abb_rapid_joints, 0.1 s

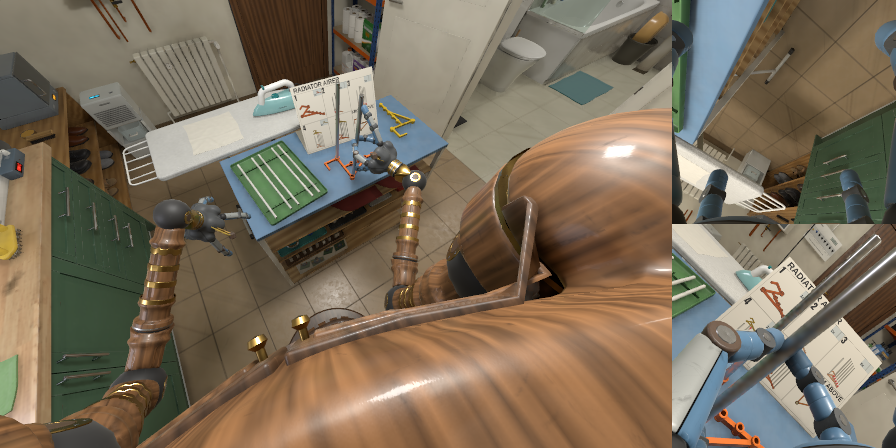R joints 56 -2 -21 107 79 -56 19, 709 -400 228, 95 32 0, 32 -95 0, 7, tips 0 -13 177, 145 0 158, 0 14 177, -145 0 158. L joints 69 29 -88 119 23 -95 30, 641 210 100, 38 -7 -92, -92 2 -38, 195, tips 0 110 179, 110 0 179, 0 -110 179, -110 0 179. Torso joints 488. Base. Camera 95 -27 854, 43 -20 -88, -42 -91 0
T_ROB_R: MoveAbsJ [56.4,-1.8,-20.9,107.4,78.7,-55.8,18.9], vmax, fine, tool0;
T_ROB_R: g_MoveTo 7.3;
T_ROB_R: Set_thumb [0.0,-13.4,177.3];
T_ROB_R: Set_index [145.0,0.1,157.9];
T_ROB_R: Set_middle [0.4,13.5,177.1];
T_ROB_R: Set_ring [-145.2,0.1,157.7];
T_ROB_L: MoveAbsJ [68.9,28.7,-87.9,118.6,23.1,-94.6,29.5], vmax, fine, tool0;
T_ROB_L: g_MoveTo 195.4;
T_ROB_L: Set_thumb [0.0,109.8,178.8];
T_ROB_L: Set_index [109.8,0.0,178.8];
T_ROB_L: Set_middle [0.0,-109.8,178.8];
T_ROB_L: Set_ring [-109.8,0.0,178.8];
Set_torso [487.8];
Set_base [0.0,0.0,0.0];

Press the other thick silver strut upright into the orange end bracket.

T_ROB_R: MoveAbsJ [56.3,-1.9,-20.9,107.5,78.6,-55.6,19.1], vmax, fine, tool0;
T_ROB_R: g_MoveTo 0.0;
T_ROB_R: Set_thumb [0.0,17.3,154.0];
T_ROB_R: Set_index [137.5,0.0,163.8];
T_ROB_R: Set_middle [0.4,-30.3,137.7];
T_ROB_R: Set_ring [-137.0,0.0,164.5];
